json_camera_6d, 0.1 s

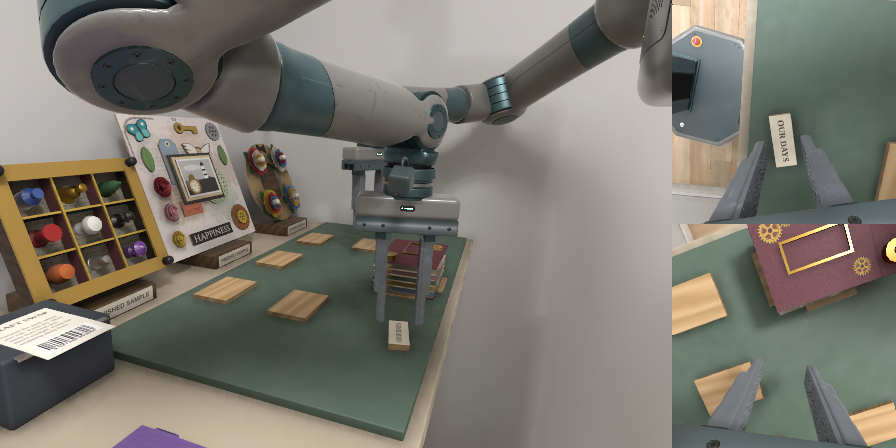R 72 -3 923, -3 98 21, -75 12 -64, 50. L 88 123 578, -3 97 22, -99 -5 11, 41. Base. Camera 295, 3 -98 -22
{"right": {"position": [0.072, -0.003, 0.923], "rotation": [0.655, 0.177, -0.734, -0.755, 0.120, -0.645], "gripper": 0.050}, "left": {"position": [0.088, 0.123, 0.578], "rotation": [-0.120, 0.219, -0.968, -0.992, -0.054, 0.111], "gripper": 0.041}, "base": [0.000, 0.000, 0.000]}

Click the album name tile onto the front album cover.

{"right": {"position": [0.052, -0.003, 0.973], "rotation": [0.653, 0.186, -0.734, -0.756, 0.119, -0.643], "gripper": 0.050}, "left": {"position": [0.088, 0.123, 0.578], "rotation": [-0.120, 0.219, -0.968, -0.992, -0.053, 0.111], "gripper": 0.041}, "base": [0.000, 0.000, 0.000]}
